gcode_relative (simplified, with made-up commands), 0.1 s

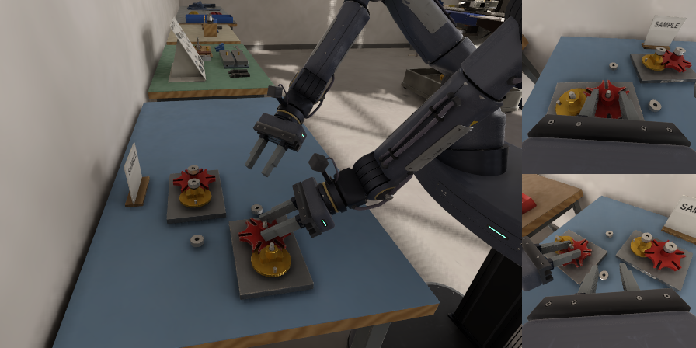R 583 -219 105, 65 42 -63, 55 -84 0, 39. L 605 -79 55, 84 -20 -50, -23 -97 0, 38. Camera 759 355 465, -26 -81 -53, -96 29 2

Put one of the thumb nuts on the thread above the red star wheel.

T1 G91 G1 X1.3 Y3.7 Z-8.4 A-0.8 B1.1 C3.2 S38.7
T2 G91 G1 X-2.9 Y1.9 Z7.4
